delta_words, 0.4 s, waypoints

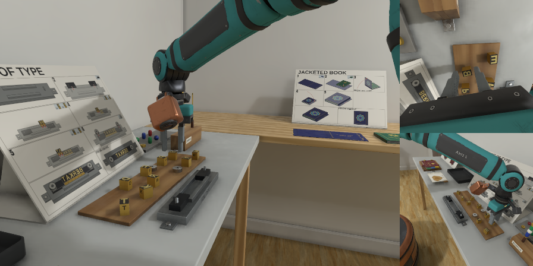R -74 218 783, 1 100 0, 99 -1 -16, 36. Camera 262, 0 22 98, 100 -1 0

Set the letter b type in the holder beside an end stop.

R down 14
